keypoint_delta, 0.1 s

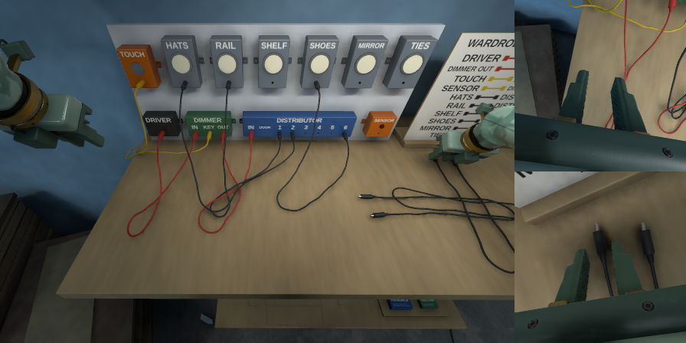R 528 444 503, 8 85 51, 99 1 -16, 26. L -319 266 349, -1 85 52, 100 1 0, 27. Base. Head 0 45. Camera 469, 0 71 71, 100 0 0

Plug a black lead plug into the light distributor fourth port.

R502504502499501501499501501 L500500500 B500500500
